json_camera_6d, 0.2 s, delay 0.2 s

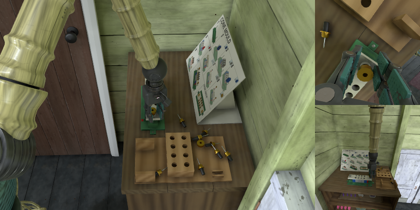R -11 34 1226, 0 67 74, -93 27 -25, 32. Base. Camera 1852, 0 -67 -74
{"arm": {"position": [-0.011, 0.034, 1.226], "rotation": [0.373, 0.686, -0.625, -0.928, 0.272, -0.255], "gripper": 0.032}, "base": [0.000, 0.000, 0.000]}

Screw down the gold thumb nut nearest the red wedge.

{"arm": {"position": [-0.025, 0.006, 1.251], "rotation": [0.367, 0.684, -0.630, -0.930, 0.271, -0.248], "gripper": 0.031}, "base": [0.000, 0.000, -0.001]}
